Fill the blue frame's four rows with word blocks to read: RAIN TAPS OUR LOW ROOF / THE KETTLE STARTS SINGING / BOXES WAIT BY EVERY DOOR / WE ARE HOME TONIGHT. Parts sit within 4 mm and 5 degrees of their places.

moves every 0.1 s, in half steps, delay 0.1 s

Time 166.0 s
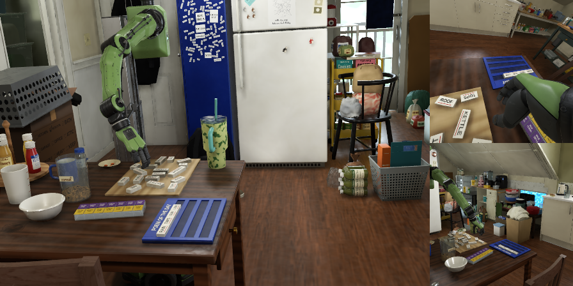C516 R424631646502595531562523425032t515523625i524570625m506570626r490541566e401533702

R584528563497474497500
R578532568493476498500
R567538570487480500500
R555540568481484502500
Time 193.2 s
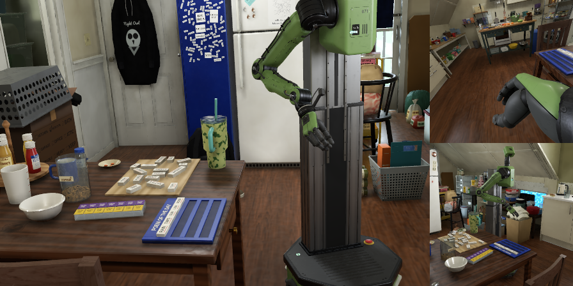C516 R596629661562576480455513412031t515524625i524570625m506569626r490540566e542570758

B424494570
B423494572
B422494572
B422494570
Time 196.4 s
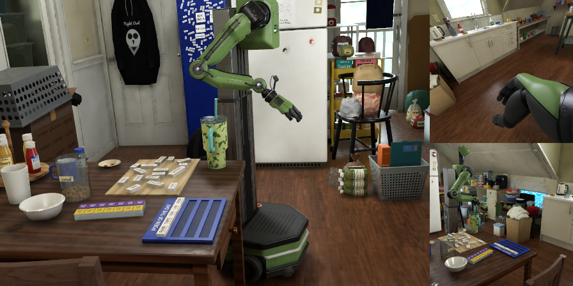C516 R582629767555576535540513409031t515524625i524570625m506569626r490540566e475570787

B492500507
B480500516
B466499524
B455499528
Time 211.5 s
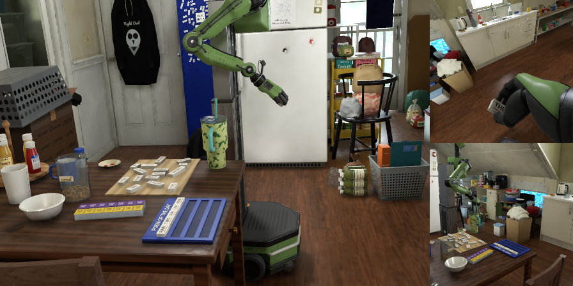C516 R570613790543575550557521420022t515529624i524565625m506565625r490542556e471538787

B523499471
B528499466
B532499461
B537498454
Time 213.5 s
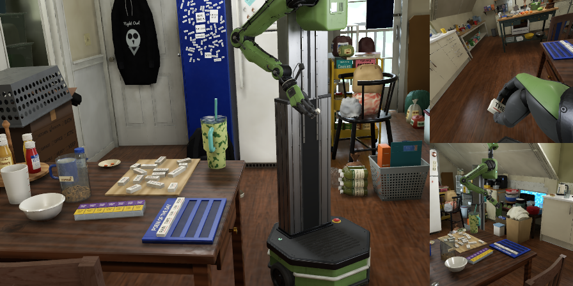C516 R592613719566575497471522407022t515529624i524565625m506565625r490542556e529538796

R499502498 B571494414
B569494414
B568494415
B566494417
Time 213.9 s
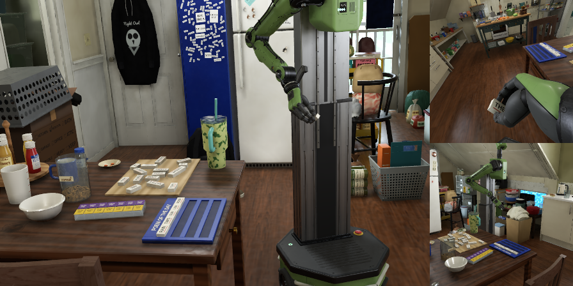C516 R587614697563575480448522417022t515529624i524565625m506565625r490542556e545538789

B565494421
B562495425
B559495430
B556496433
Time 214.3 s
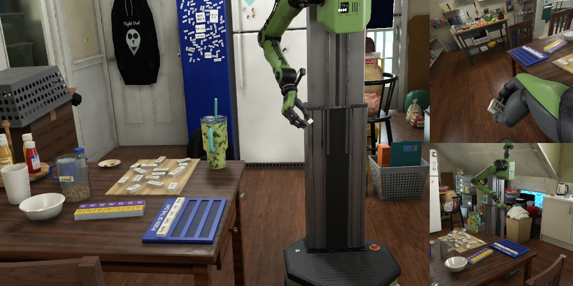C516 R576614680557575466430522432022t515529624i524565625m506565625r490542556e558538779

B553496437
B549496443
B546497447
B542497454
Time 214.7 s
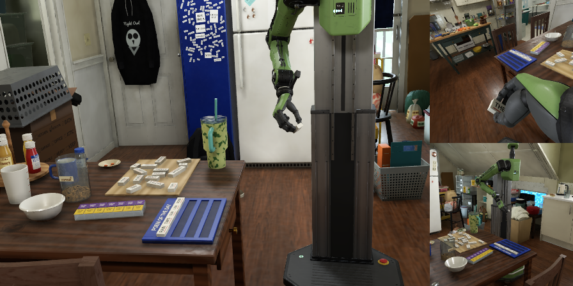C516 R564614669549575455418522447022t515529624i524565625m506565625r490542556e566538769

R500498500 B538498459
B532498465
B528499471
B523499477
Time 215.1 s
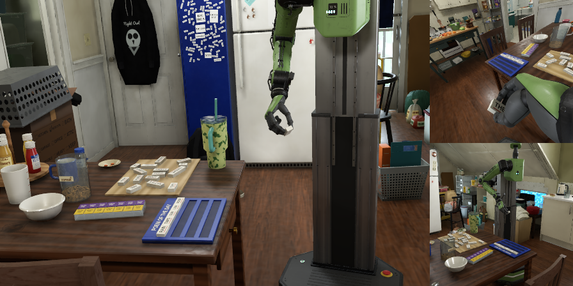C516 R555613661542575449411522459022t515529624i524565625m506565625r490542556e570538760

B519499483
B513499487
B509500492
hold
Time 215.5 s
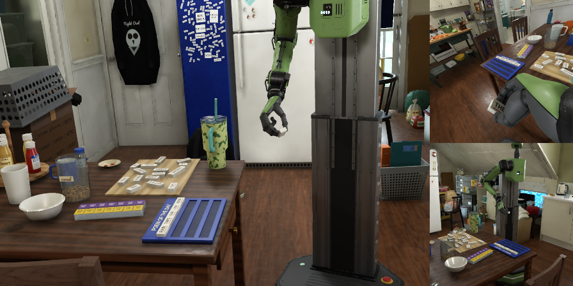C516 R550613657539575446409522465022t515529624i524565625m506565625r490542556e571538755

hold
hold
hold
hold
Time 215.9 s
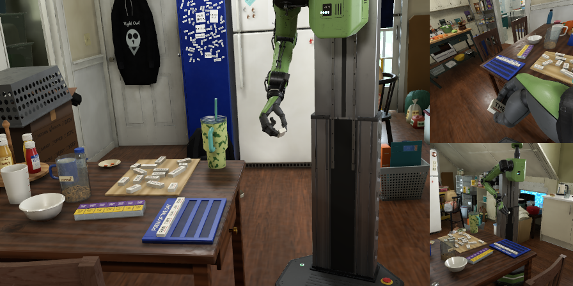C516 R549613657539575446409522465022t515529624i524565625m506565625r490542556e571538755

hold
hold
hold
B500500501
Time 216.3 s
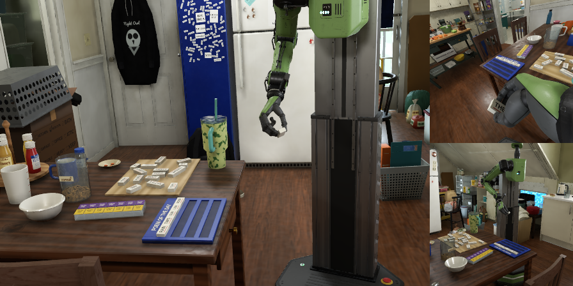C516 R549613657538575446409522465022t515529624i524565625m506565625r490542556e571538755

B505500507
B515500521
B528501539
B539502558
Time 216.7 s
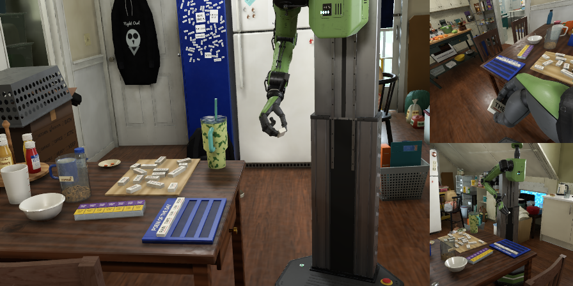C516 R549613655539575446409521464022t515529624i524565625m506565625r490542556e570538752

B548503570
B554504578
B557505583
R503498499 B557506582
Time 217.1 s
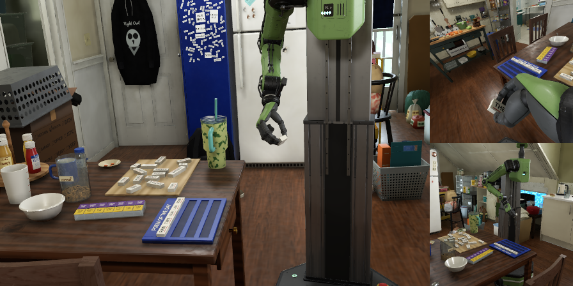C516 R546614628547575454416522450022t515529624i524565625m506565625r490542556e551538728

B555505577
B550505567
B542504556
B532503542
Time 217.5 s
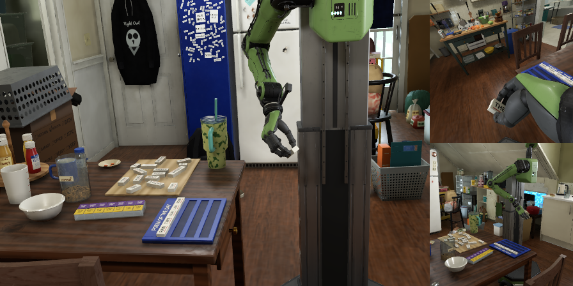C516 R550613594556575465429522433022t515529624i524565625m506565625r490542556e533538693

B519502523
hold
R501500507
hold
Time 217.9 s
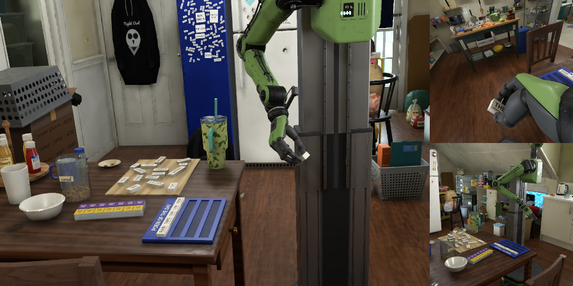C516 R554613581559575470435522427022t515529624i524565625m506565625r490542556e528538678

hold
hold
hold
hold
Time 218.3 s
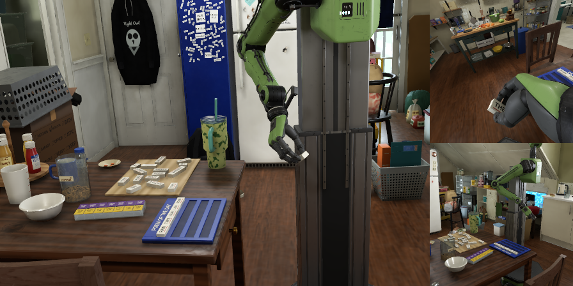C516 R554613582559575470435522427022t515529624i524565625m506565625r490542556e529538679

hold
hold
hold
B500500500
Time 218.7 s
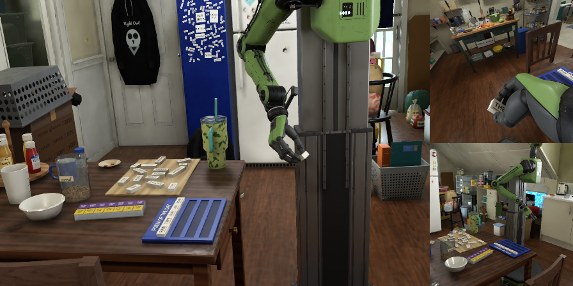C516 R554613582559575470435522427022t515529624i524565625m506565625r490542556e528538679

R500506500
R500518500t502511498m499493498r500501499e500518500
R500536500e500536500
R502550499e504550499
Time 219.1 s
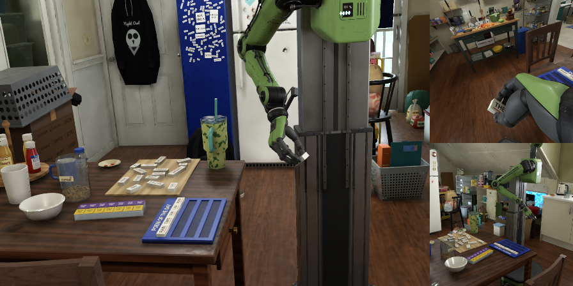C516 R553615582559575470435522427022t515528624i524565625m506565625r490543556e529539679

R502558499t501513497i499495499m500495498e510554500
R502554499e507552499
R500550500e502548499
R500548500e500548500
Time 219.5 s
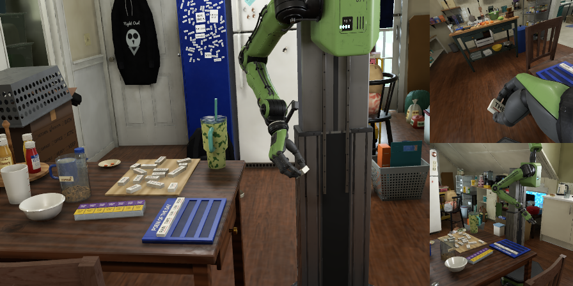C516 R554627582558575469434521428022t516529625i524566625m506565625r490543555e530553679

R500544500e498546501
R502532499e493540501
R502516499
hold
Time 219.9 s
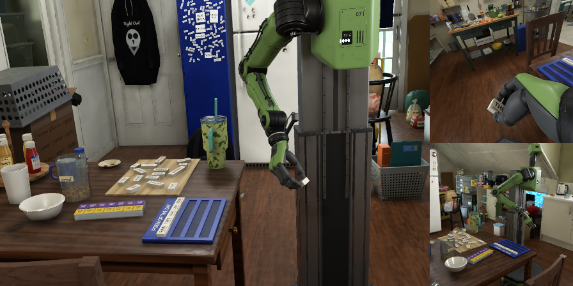C516 R554635582559575470435522427022t516529625i524566625m506565625r490543555e529559679

Rt500511497m500494498
hold
hold
R485516497508502504500
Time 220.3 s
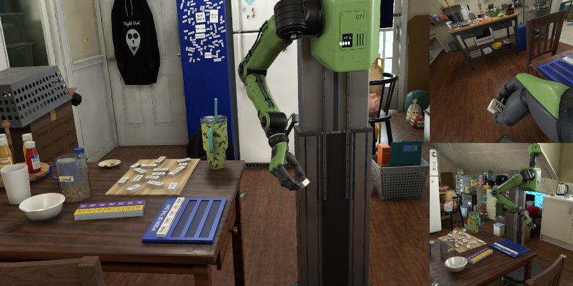C516 R554635582559575470435522427022t516529625i524566625m506565625r490543555e529560679

R467534493518504506500
R445546488526506510500
R428552486530510515500
R417548482529512518500
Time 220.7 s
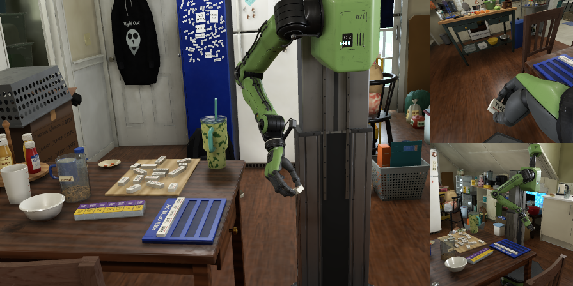C516 R547641581555580476432526431022t516528625i524566625m506565625r490543555e523563674

R411542481527516522500
R407532479526518523500
R405524476524520524500
R401516474520520525500t499512497
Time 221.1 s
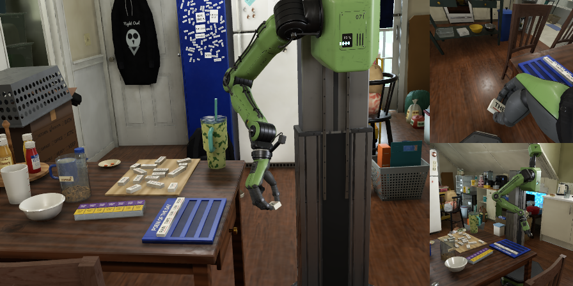C516 R529650578541590488422528445022t516529625i524566625m506565625r490543555e513568663

R398510474518522526500
R398502474515524526500
R398494474514526527500
R399488475513526526500
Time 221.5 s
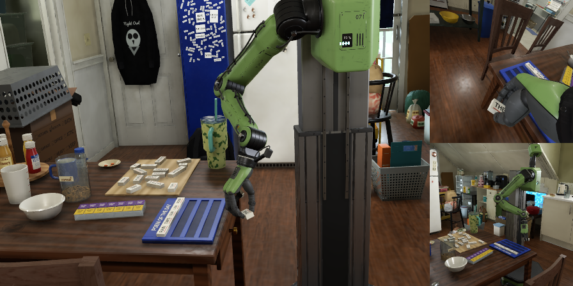C516 R506653573521598496409518463022t515529625i524565625m506565625r490543555e503571649

R399484475510526525500
R400478477507528525500
R401476478507528525500
R404474479506528523500
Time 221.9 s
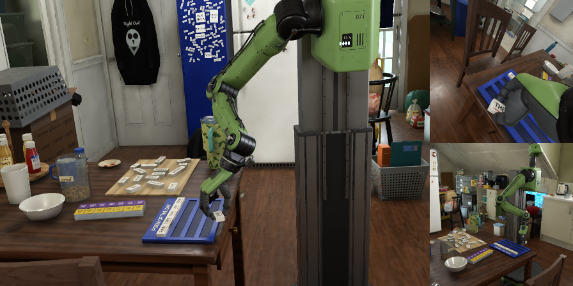C516 R485650568504600500402504483022t515529625i524565625m506565625r490543555e497571639

R406476480506530523500
R406484485503532520500
R410494489501532517500
R432516495499526508500
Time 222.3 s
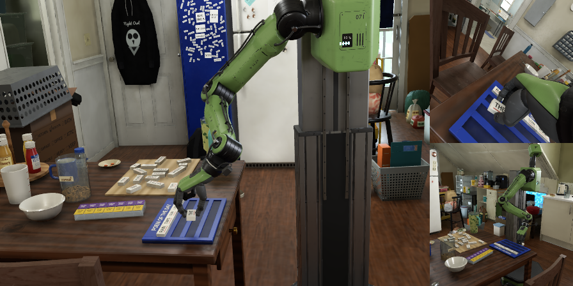C516 R468646565491599504400491501022t515529625i524565625m506565625r490543555e495572631

R459534499500516500500
R484538502499508496500
R496528501499502496500
R501516502
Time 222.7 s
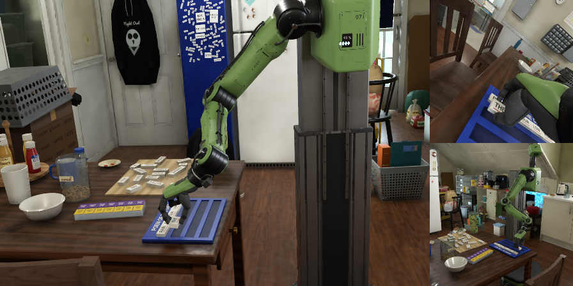C516 R458652564489599505402489515022t515529625i524565625m506565625r490543555e497575625

hold
hold
hold
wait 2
R500498500
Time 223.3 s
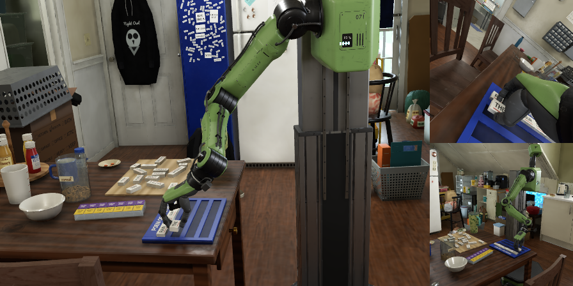C516 R458654564491599505402490515022t515529625i524565625m506565625r490543555e498576625

Rt501512496
hold
hold
R502508499496498498500
R502516499493498498500
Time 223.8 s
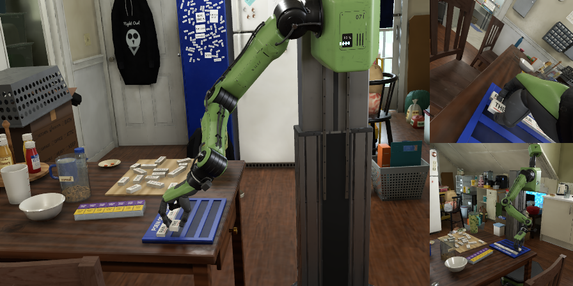C516 R458654564490599505402490515022t515529624i524565625m506565625r490543555e498576625

R501518502495498497500
R500516500
R500512500
R500508500
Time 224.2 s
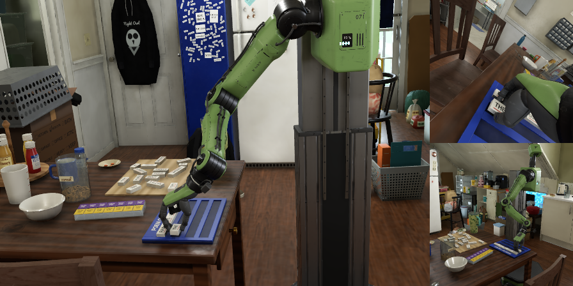C516 R458657564492600502401492514022t515529624i524565625m506565625r490543555e498577625

R500504500500500500500
hold
R503500500
R504500499500500500500
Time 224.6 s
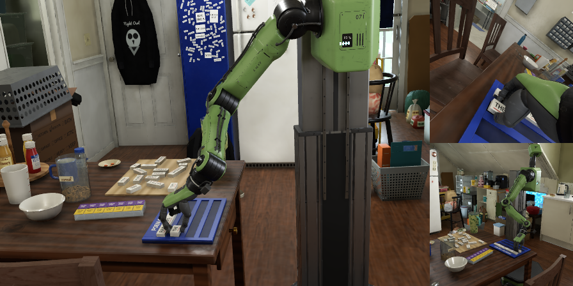C516 R458658564493600501401493514022t515529624i524565625m506565625r490543555e499577625

hold
R502500496
R501502494500500500500
hold
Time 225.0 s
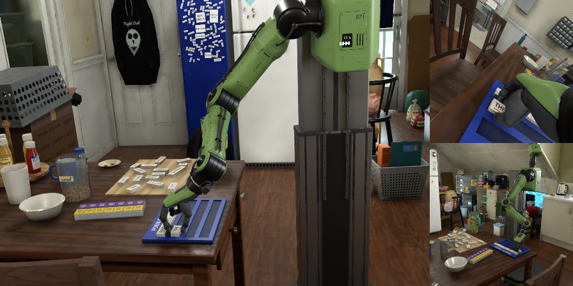C516 R458658563493600501401493514022t515529624i524565625m506565625r490543555e499577625

hold
hold
Rt501506499i500497500m500496499
Rt500499500i500499500m500499500
Rt500498500i500501500m500501500
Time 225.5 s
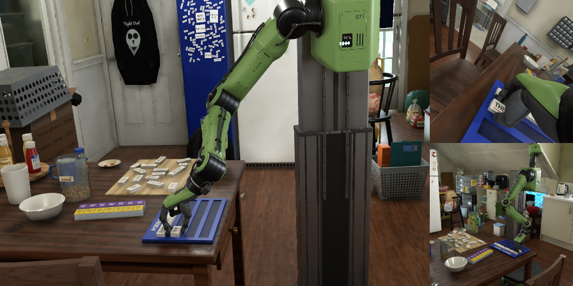C516 R458658563493600501401493514022t515528624i524566626m506565626r490543555e499578624

Rt500497500i500503500m500503500
hold
hold
hold
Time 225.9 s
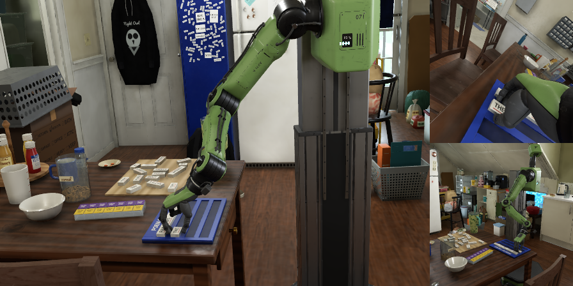C516 R458658563493600501401493514028t515526624i524569626m506568626r490543555e499578624

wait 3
R499496498
R500490500t500499500
R500478500501500504500m500501500r500499502
R501468502501500504500r500499505
